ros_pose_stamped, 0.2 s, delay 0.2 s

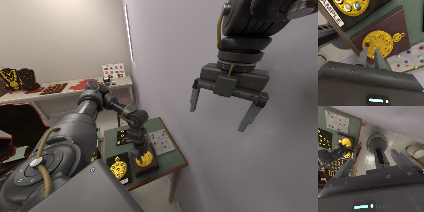R 379 75 539, 0 0 -100, 0 -100 0, 110. L 332 362 99, 0 0 -100, 95 30 0, 22. Base. Camera 119 55 715, 65 52 -56, 62 -78 0
right_pose: {position: {x: 0.3789, y: 0.0748, z: 0.5387}, orientation: {x: 1.000, y: 0.000, z: 0.000, w: 0.000}}
right_gripper: {position: 0.1100}
left_pose: {position: {x: 0.3317, y: 0.3620, z: 0.0991}, orientation: {x: -0.592, y: -0.806, z: 0.001, w: 0.000}}
left_gripper: {position: 0.0216}
base: {forward: 0.0000, left: 0.0000, turn_left: 0.000}

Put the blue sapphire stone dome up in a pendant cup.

right_pose: {position: {x: 0.3797, y: 0.0750, z: 0.5385}, orientation: {x: 1.000, y: 0.000, z: 0.000, w: 0.000}}
left_pose: {position: {x: 0.4156, y: 0.3834, z: 0.1417}, orientation: {x: -0.611, y: -0.792, z: 0.001, w: 0.000}}
base: {forward: -0.0001, left: 0.0000, turn_left: 0.000}
